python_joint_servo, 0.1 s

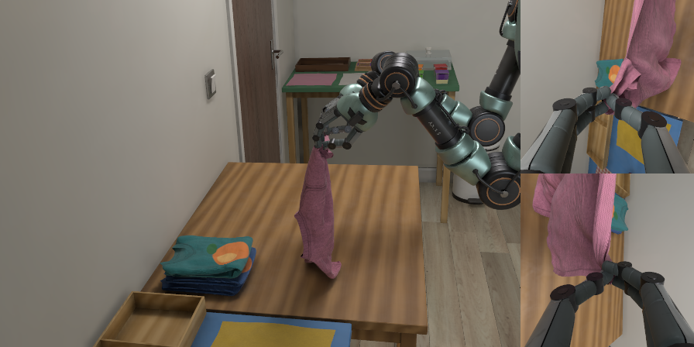R joints 14 -5 116 13 -86 -3, 595 -153 312, 66 29 -69, 72 0 69, 0, tips 0 -1 142, 12 2 143, -12 12 147. L joints 24 -6 120 11 -100 0, 596 149 394, 66 -29 -69, -72 0 -69, 0, tips 0 7 146, 12 -3 147, -12 -5 146. Torso joints 851. Base. Camera 545 1395 861, 14 -91 -39, -99 -13 -7
right.servo_j([0.237, -0.083, 2.026, 0.221, -1.506, -0.059])
right.gripper.move(0.000)
right.move_thumb(0.000, -0.001, 0.142)
right.move_index(0.012, 0.002, 0.143)
right.move_middle(-0.012, 0.012, 0.147)
left.servo_j([0.420, -0.105, 2.089, 0.199, -1.751, 0.000])
left.gripper.move(0.000)
left.move_thumb(0.000, 0.007, 0.146)
left.move_index(0.012, -0.003, 0.147)
left.move_middle(-0.012, -0.005, 0.146)
torso.move(0.851)
base.move(0.000, 0.000, 0.000)

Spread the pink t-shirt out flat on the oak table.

right.servo_j([0.268, -0.078, 2.053, 0.232, -1.481, -0.070])
right.move_thumb(0.000, 0.015, 0.133)
right.move_index(0.012, -0.006, 0.139)
right.move_middle(-0.012, -0.007, 0.138)
left.servo_j([0.459, -0.106, 2.103, 0.200, -1.718, -0.009])
left.move_thumb(0.000, -0.018, 0.132)
left.move_index(0.012, 0.014, 0.137)
left.move_middle(-0.012, 0.012, 0.137)
